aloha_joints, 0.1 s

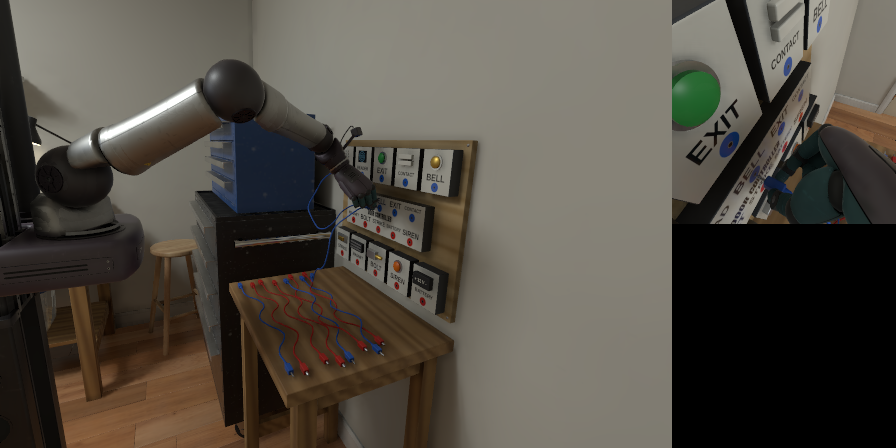R joints 33 63 73 80 80 -70 -33, 731 8 295, 54 31 -78, 18 -95 -25, 1, tips 17 35 124, 16 58 125, 6 45 63, -10 43 56, -22 42 51. Torso joints 729. Base. Camera 200 -785 456, 46 86 -23, 89 -46 4
[0.580, 1.105, 1.279, 1.403, 1.398, -1.227, -0.578, 0.01, 0.017, 0.035, 0.124, 0.016, 0.058, 0.125, 0.006, 0.045, 0.063, -0.010, 0.043, 0.056, -0.022, 0.042, 0.051, 0.729, 0.000, 0.000, 0.000]

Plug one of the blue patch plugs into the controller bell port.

[0.570, 1.118, 1.269, 1.382, 1.393, -1.220, -0.585, 0.00, 0.018, 0.045, 0.121, 0.017, 0.048, 0.122, 0.006, 0.045, 0.063, -0.011, 0.043, 0.055, -0.022, 0.042, 0.051, 0.729, 0.000, 0.000, 0.000]
